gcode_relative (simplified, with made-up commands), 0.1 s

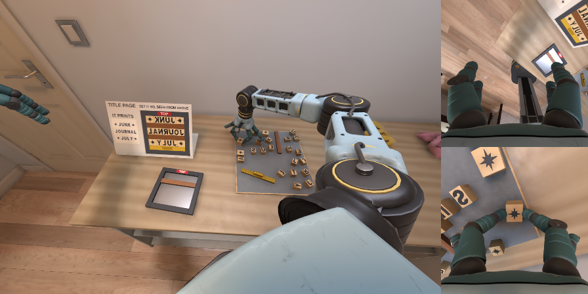R 485 -444 37, 0 0 -100, 89 45 0, 21, tips 19 -19 131, 19 19 131, -19 94 114, -19 -94 114. L 564 168 382, 0 0 -100, 0 -100 0, 112, tips 19 66 131, 19 -66 131, -19 -66 131, -19 66 131. Base. Head -36 50. Camera 117 -47 601, 52 -38 -77, -59 -81 0

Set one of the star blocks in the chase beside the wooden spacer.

T1 G91 G1 X-5.1 Y12.3 Z9.6 A0.0 B0.0 C-5.0 S6.7
